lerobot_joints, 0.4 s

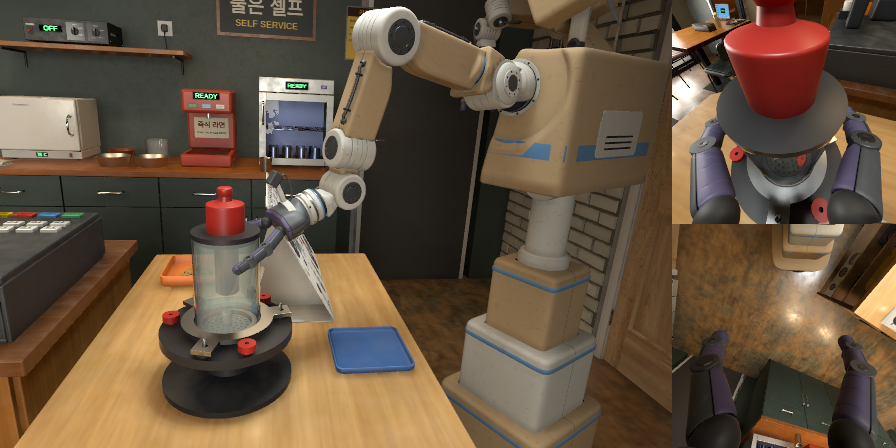R joints 142 5 -117 78 -84 54 64, 385 -139 474, 0 0 -100, 0 100 0, 126, tips 0 -74 146, 0 74 147. L joints -6 109 -80 100 -2 -59 -91, 66 850 231, 6 92 -39, 100 -6 0, 126, tips 0 72 146, 0 -72 147. Torso joints 607. Base. Camera -589 1095 480, 79 -55 -27, -56 -82 4
{"right_j1.pos": 141.6, "right_j2.pos": 4.6, "right_j3.pos": -116.9, "right_j4.pos": 78.1, "right_j5.pos": -83.9, "right_j6.pos": 54.0, "right_j7.pos": 63.7, "right_grip.pos": 100, "right_thumb_x.pos": 0.0, "right_thumb_y.pos": -74.4, "right_thumb_z.pos": 146.1, "right_index_x.pos": 0.0, "right_index_y.pos": 73.6, "right_index_z.pos": 146.7, "left_j1.pos": -6.0, "left_j2.pos": 108.6, "left_j3.pos": -79.5, "left_j4.pos": 100.3, "left_j5.pos": -2.4, "left_j6.pos": -59.0, "left_j7.pos": -91.4, "left_grip.pos": 100, "left_thumb_x.pos": 0.0, "left_thumb_y.pos": 72.4, "left_thumb_z.pos": 146.0, "left_index_x.pos": 0.0, "left_index_y.pos": -71.7, "left_index_z.pos": 146.7, "t1.pos": 606.9, "forward.pos": 0.0, "left.pos": 0.0, "turn_left.pos": 0.0}

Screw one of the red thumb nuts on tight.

{"right_j1.pos": 141.6, "right_j2.pos": 4.6, "right_j3.pos": -116.9, "right_j4.pos": 78.2, "right_j5.pos": -83.9, "right_j6.pos": 53.9, "right_j7.pos": 63.8, "right_grip.pos": 100, "right_thumb_x.pos": 0.0, "right_thumb_y.pos": -74.4, "right_thumb_z.pos": 146.1, "right_index_x.pos": 0.0, "right_index_y.pos": 73.6, "right_index_z.pos": 146.8, "left_j1.pos": -1.1, "left_j2.pos": 110.7, "left_j3.pos": -82.9, "left_j4.pos": 113.4, "left_j5.pos": -3.8, "left_j6.pos": -69.8, "left_j7.pos": -91.6, "left_grip.pos": 75, "left_thumb_x.pos": 0.0, "left_thumb_y.pos": 56.7, "left_thumb_z.pos": 146.3, "left_index_x.pos": 0.0, "left_index_y.pos": -52.4, "left_index_z.pos": 147.0, "t1.pos": 607.1, "forward.pos": 0.0, "left.pos": 0.0, "turn_left.pos": 0.0}
